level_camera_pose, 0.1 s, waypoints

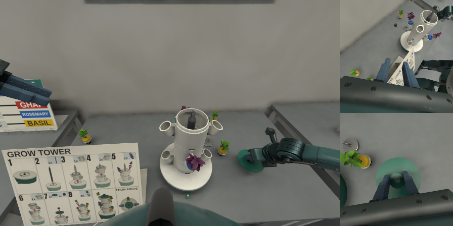R 369 546 322, -2 91 42, 100 0 5, 33. L -307 182 269, 58 74 33, 50 -1 -87, 30. Base. Camera 626, 0 66 75, 100 0 0
R592637330498591542600500505033 L423546317558574533550499413030 B500500500

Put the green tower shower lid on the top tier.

R592623330497591542600501505001 L423546317558575532549499413030
